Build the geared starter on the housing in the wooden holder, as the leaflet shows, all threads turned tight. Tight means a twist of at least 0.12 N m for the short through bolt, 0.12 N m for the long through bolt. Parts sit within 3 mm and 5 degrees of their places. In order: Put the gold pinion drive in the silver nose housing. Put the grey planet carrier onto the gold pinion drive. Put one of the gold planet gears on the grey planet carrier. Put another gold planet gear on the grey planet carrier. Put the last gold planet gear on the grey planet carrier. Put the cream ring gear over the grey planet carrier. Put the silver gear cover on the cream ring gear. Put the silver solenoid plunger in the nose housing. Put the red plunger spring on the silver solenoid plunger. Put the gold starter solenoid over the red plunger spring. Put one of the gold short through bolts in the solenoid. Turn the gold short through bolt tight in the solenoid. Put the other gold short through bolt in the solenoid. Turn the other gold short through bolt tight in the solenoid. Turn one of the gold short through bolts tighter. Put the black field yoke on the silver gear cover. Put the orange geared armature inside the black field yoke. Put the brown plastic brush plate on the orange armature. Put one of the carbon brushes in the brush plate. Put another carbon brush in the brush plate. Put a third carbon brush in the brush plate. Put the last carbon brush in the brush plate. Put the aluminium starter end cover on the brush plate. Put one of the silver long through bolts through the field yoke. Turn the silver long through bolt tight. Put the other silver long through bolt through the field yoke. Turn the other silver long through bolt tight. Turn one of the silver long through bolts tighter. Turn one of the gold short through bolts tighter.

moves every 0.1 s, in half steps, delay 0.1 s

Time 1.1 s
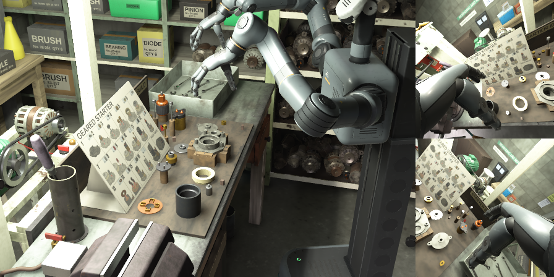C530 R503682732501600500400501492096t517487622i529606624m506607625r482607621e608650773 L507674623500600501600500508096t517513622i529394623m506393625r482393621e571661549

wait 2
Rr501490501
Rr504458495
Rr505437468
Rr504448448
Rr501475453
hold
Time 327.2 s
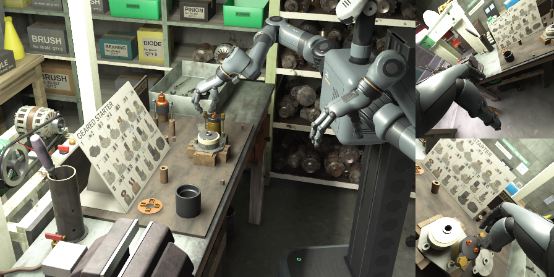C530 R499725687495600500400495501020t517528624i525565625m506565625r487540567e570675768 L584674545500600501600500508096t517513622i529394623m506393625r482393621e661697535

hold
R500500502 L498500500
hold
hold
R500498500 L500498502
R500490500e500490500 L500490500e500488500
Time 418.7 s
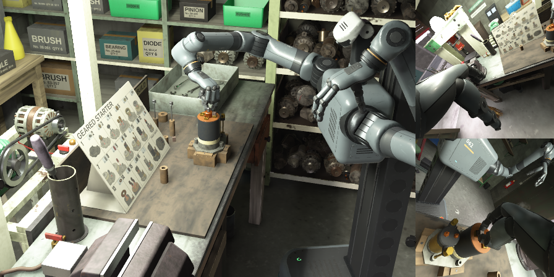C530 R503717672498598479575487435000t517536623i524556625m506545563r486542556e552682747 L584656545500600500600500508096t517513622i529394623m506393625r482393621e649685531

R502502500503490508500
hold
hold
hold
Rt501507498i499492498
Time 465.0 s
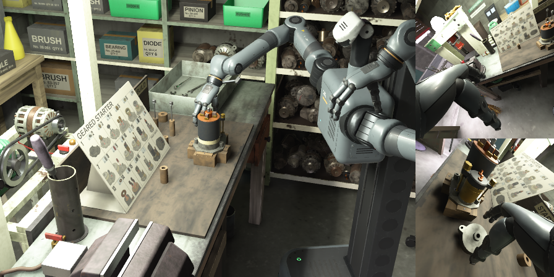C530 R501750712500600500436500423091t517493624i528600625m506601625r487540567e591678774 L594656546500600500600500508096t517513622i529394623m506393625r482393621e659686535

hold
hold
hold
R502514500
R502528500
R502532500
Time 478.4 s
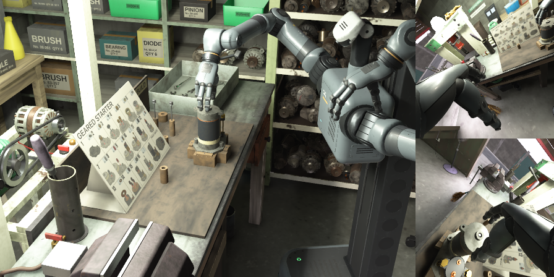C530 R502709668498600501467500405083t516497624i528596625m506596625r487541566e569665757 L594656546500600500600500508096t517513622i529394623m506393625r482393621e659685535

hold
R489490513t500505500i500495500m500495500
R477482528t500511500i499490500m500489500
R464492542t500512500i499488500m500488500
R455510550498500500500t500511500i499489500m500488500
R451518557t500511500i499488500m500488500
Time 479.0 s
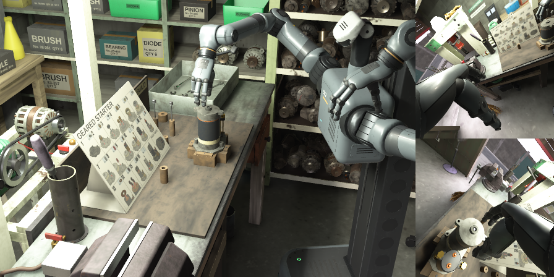C530 R498707673498600501467500405065t516506624i527587625m506587625r487541566e569666757 L594656546500600500600500508096t517513622i529394623m506393625r482393621e659685535

R451520557498498500500t500510500i499488500m500488500
R453518555t500509500i499488500m500488500
R453518555t500509500i499489500m500489500e489510495
R453518555498500500500t500509500i499494500m500495500e487508493
R451516555t501500500i500498500
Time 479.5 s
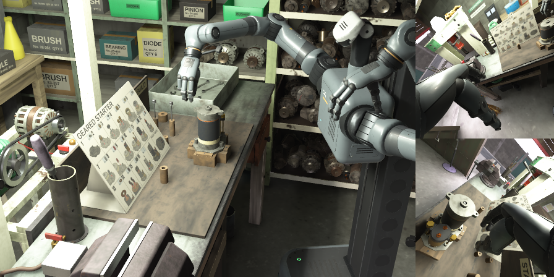C530 R485712688498600499468498405033t516520624i526569625m506569625r487541566e567670758 L594656546500600500600500508096t517513622i529394623m506393625r482393621e659686535

R451518557t501506499i500495499m500495499r500500499
R451518557498498500500t500502500i500498500m500498500r500500501
R453518557t500505500i500499500
R455520552t500506499i500498499m500497499r500499500
R464528542500500500500t500501500i500501500m500501500r500499500
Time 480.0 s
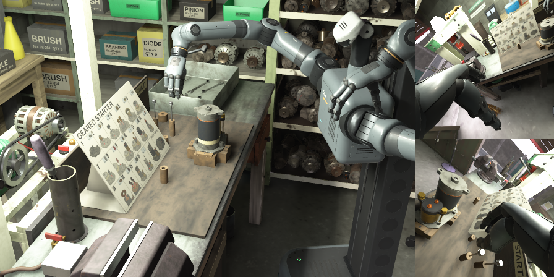C530 R472717703498600497469496405021t517527624i525564625m506564625r487541567e561675755 L594656546500600500600500508096t517513622i529394623m506393625r482393621e659686535

R477534528t499500500m500501500
R489524513500500500500t500499501
R496508504r500501500
hold
hold
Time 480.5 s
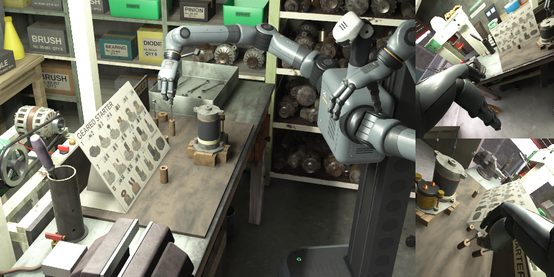C530 R466723710499600496470496405020t517529624i525565625m506565624r487540567e558679753 L594656546500600500600500508096t517513622i529394623m506393625r482393621e659686535

hold
hold
R500510498
R500520498500500498500e498498496
R500524498e498502498
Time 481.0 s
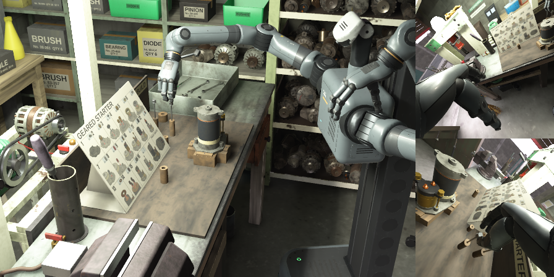C530 R466724709499600496470496405020t517529624i525565625m506565624r487541567e558679753 L594656546500600500600500508096t517513622i529394623m506393625r482393621e659686535

R500520498e500502500
R502514500e500504502
hold
hold
hold
Rt500506500i500495500m500495500
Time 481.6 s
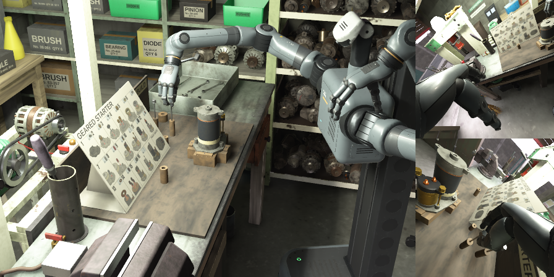C530 R466728709499600496470496405020t517529624i525565625m506565624r487541567e557679753 L594656546500600500600500508096t517513622i529394623m506393625r482393621e659686535

hold
Rt500506500i499495500m500495500
Rt500506500i499494500m500495500
Rt500501500m500495500
Rt500504498i500498499m500499499
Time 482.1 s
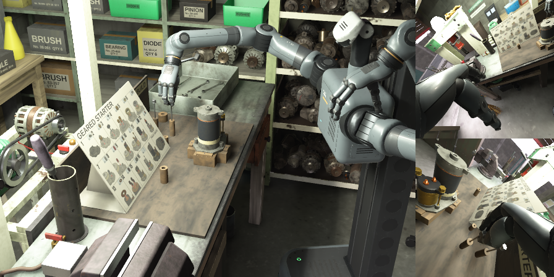C530 R466728709499600496470496405009t517535625i525559625m506559625r487541567e557679753 L594656546500600500600500508096t517513622i529394623m506393625r482393621e659686535

Rt501511496i500497498m500497498r500500498
Rt502518494i500495498m500495497r500500497
R500488500t502517494i499493497m500493496
R500466500r500500497
R500444500t501514495i499492497m500492497r500500497
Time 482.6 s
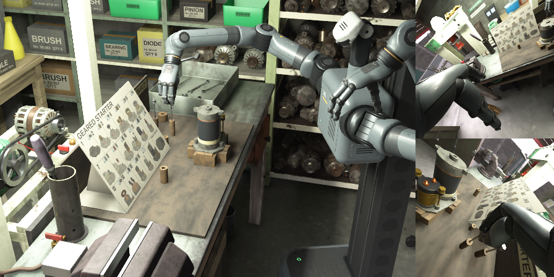C530 R466726709499600496470496405005t517538623i525559625m506559624r487541564e557679753 L594656546500600500600500508096t517513622i529394623m506393625r482393621e659686535

R500432500
R500424498r500500497
R502424500e496472482
R507414493500498500500e498466480
R519396484500494500500r500501497e500464476
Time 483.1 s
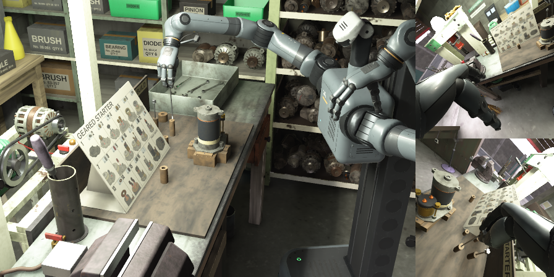C530 R466707709499600496470496405005t517538623i525559624m506559625r487541560e557674750 L594656546500600500600500508096t517513622i529394623m506393625r482393621e659686535

R535394469500488500500e504464480
R552404451500484500500e511466491
R568422435500478500500e520470502
R579444426500474500500m500492496r500501499e521476508
R585458422500474500500e521482510
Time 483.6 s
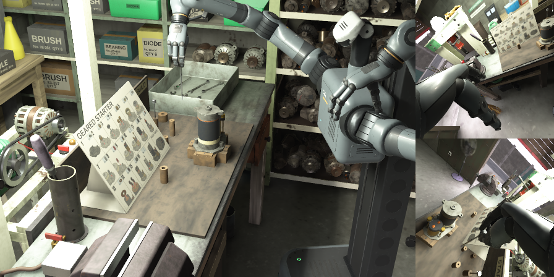C530 R479683697499600496484496401005t517538623i525559624m506559625r487542557e559665746 L594656546500600500600500508096t517513622i529394623m506393625r482393621e659685535

R587464420500472500500e517484506
R587466420500472500500e512484501
R589468417500472498500e508484495
R585470420500472498500e503484490
R579474426500474498500e501484486
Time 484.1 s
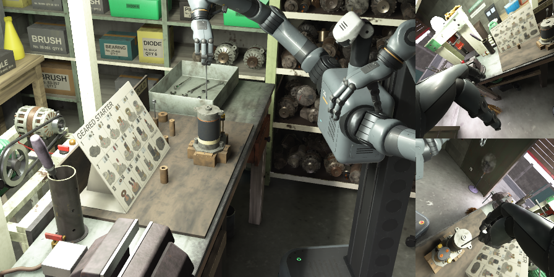C530 R503673675500600497510497401005t517538623i525559624m506559624r486543556e563660747 L594656546500600500600500508096t517513622i529394623m506393625r482393621e659685535

R559490444500482498500
R531516471498490500500
R511524491498496500500
R502514500
hold
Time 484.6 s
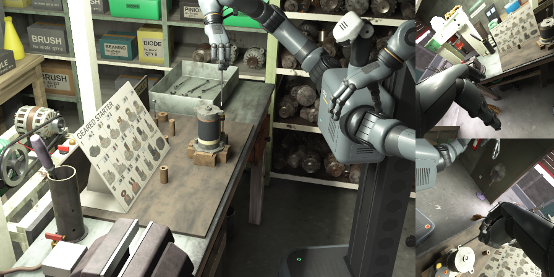C530 R513674665500600497521497402005t517538623i525559624m506559624r486543556e564658747 L594656546500600500600500508096t517513622i529394623m506393625r482393621e659686535

hold
hold
hold
hold
R500508502
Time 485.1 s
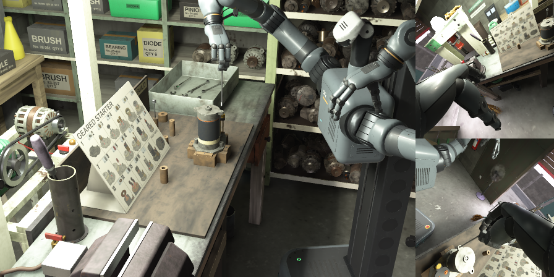C530 R513674665500600496521496402005t517538623i525559624m506559624r486543556e564659747 L594656546500600500600500508096t517513622i529394623m506393625r482393621e659685535

R500514502498500500500
R500516502496500500500
R500516502
R500512500
R500508500
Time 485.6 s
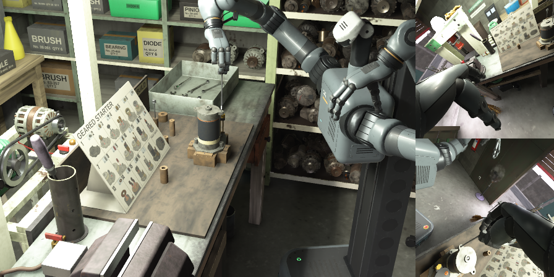C530 R513678665500600495521495402005t517538623i525559624m506559624r486543556e564660749 L594656546500600500600500508096t517513622i529394623m506393625r482393621e659685535

R500508500
R500508500
R500508500
R500506500
R500504500
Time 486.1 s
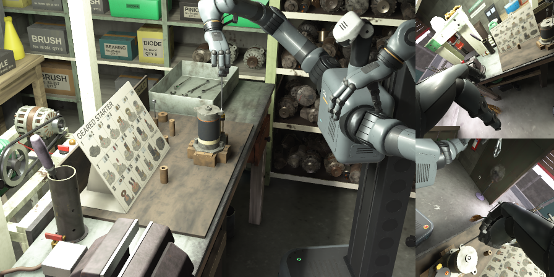C530 R513680665500600495521495402005t517538623i525559624m506559624r486543556e564661749 L594656546500600500600500508096t517513622i529394623m506393625r482393621e659685535

hold
hold
hold
R500522502
R500544500e505508512
R500558500e505512514
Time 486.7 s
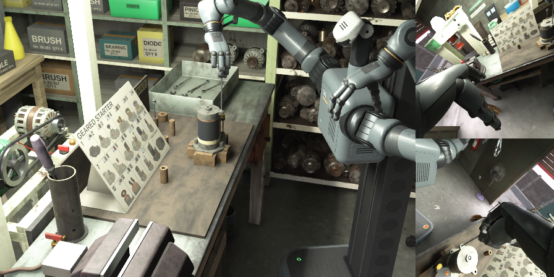C530 R513682665500600495521495402005t517538623i525559624m506559624r486543556e564662750 L594656546500600500600500508096t517513622i529394623m506393625r482393621e659685535

R500560502e505514516
R500562502e503516516
R500560500e501518514
R500556500498500500500e501516512
R502548500
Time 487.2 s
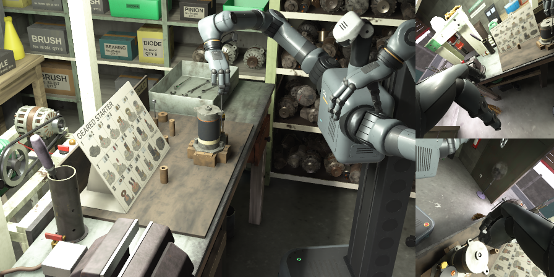C530 R513698665500600495521495402005t517538623i525559624m506559624r486543556e565666754 L594656546500600500600500508096t517513622i529394623m506393625r482393621e659685535

R502528502
R500510502
R500500500
hold
hold
hold
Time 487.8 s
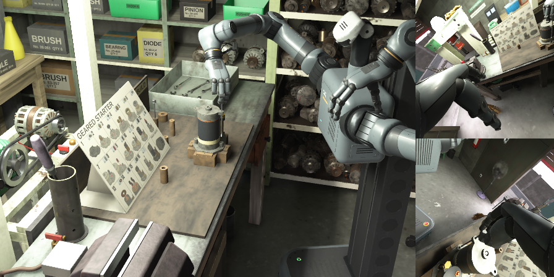C530 R514705665500600494521494402005t517538623i525559624m506559624r486543556e565668755 L594656546500600500600500508096t517513622i529394623m506393625r482393621e659685535

R500510500
R500520500
R498522500
R500518500t501513496m500491496
R500514500
R500512500
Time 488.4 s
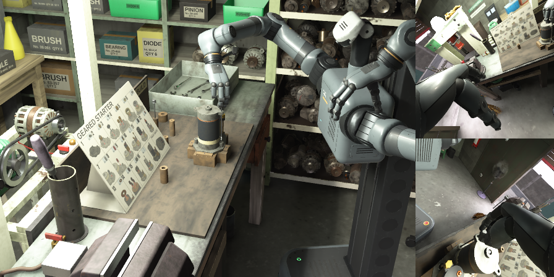C530 R514709665501600494521494402005t517537623i525559624m506559624r486543556e565669756 L594656546500600500600500508096t517513622i529394623m506393625r482393621e659685535

R500510500
R500508500
R500508500
R500508500
R500506500
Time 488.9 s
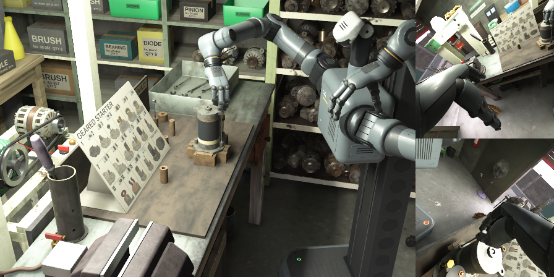C530 R514712665501600494521494402005t517537624i525558624m506558624r486543556e565670756 L594656546500600500600500508096t517513622i529394623m506393625r482393621e659685535

hold
hold
R500498500504510498500
R500496498506526497500
R502498498504556500500e540476520
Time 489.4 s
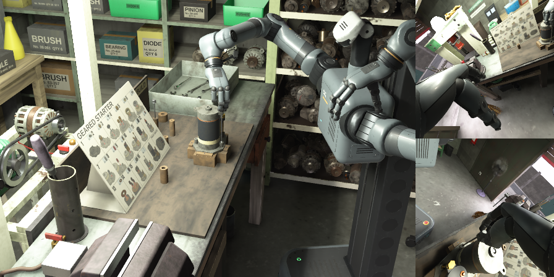C530 R514712665501600496512496401005t517537624i525558624m506558624r486543556e566669757 L594656546500600500600500508096t517513622i529394623m506393625r482393621e659686535

R502498500502582502500
R502498500500592502500
R502498498498590500500
R502498498498588500500
R502498498498588500500
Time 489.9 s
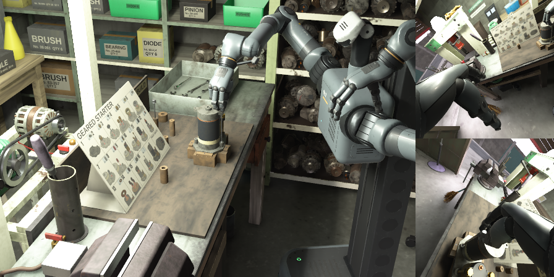C530 R514712665498600498445497417005t517537624i525558624m506558624r486543556e577664762 L594656546500600500600500508096t517513622i529394623m506393625r482393621e659686535

R500498496498592500500e494476480
R500498496500594500500
R500498496500598500500
R498498496500598500500e459456431
R498498496500598500500
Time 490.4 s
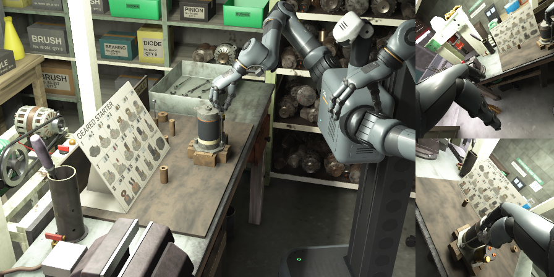C530 R514712664496600500401496488005t517537624i525558624m506558624r486543556e574658755 L594656546500600500600500508096t517513622i529394623m506393625r482393621e659686535

R498498496500598500500e459454405
R496498496500598500500
R496500496500598500500
R496500498500598500500e475476400
R496500498500596498500e502458391
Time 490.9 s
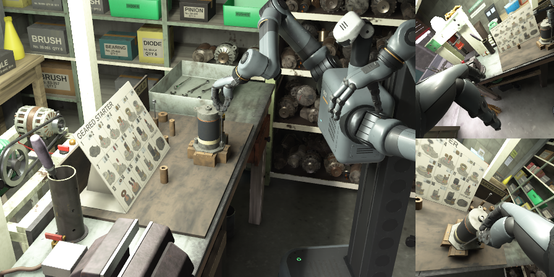C530 R513712664497600503429495570005t516536624i524558624m506558624r486543556e563648732 L594656546500600500600500508096t517513622i529394623m506393625r482393621e659685535

R498500498500584498500e520452394
R498500498500562498500e524464413
R500500498500536498500e517480446
R500500498500516500500
hold
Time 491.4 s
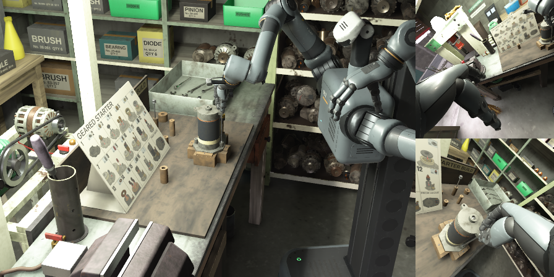C530 R513712664499600505478495597005t516536624i524558624m506558624r486543556e566639710 L594656546500600500600500508096t517513622i529394623m506393625r482393621e659686535

hold
Rt503514495i500494498
Rt501507498i500497499m500496498
Rt500499500i500500499m500499500
Ri500501500m500501500
